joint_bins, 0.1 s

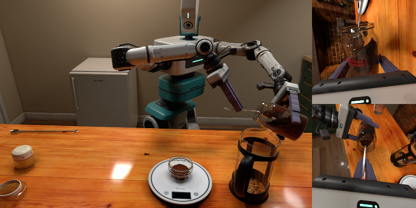R joints 124 63 -107 114 -89 64 32, 535 -240 151, 56 22 -80, 36 -93 -1, 10. L joints 100 -6 -117 43 -24 20 -124, 703 -196 113, 48 -76 -44, -37 28 -88, 95. Torso joints 360. Camera 900 -991 524, -67 61 -42, 67 74 0

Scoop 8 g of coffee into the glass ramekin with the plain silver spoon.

131 137 130 137 128 132 128 0 128 128 128 128 128 128 128 170 128
